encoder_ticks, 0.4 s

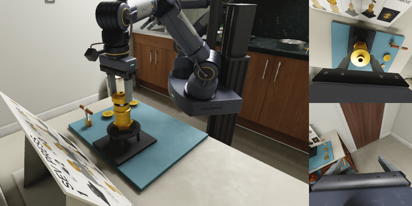R joints 23 -47 -3 132 27 52 125, 288 -262 1081, 78 27 -57, 26 -96 -10, 110. L joints -23 45 -93 76 35 84 164, 439 461 980, 0 0 -100, 68 -73 0, 57. Torso joints 425. Base. Camera 413 1025 1248, -12 -87 -47, -99 14 0
2305,1511,2019,3546,2350,2636,3469,110,1781,2557,995,2914,2450,3009,3916,57,425,0,0,2048

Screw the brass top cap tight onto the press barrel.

2305,1512,2018,3546,2350,2636,3469,110,1786,2559,999,2914,2452,3005,3914,45,425,0,0,2048
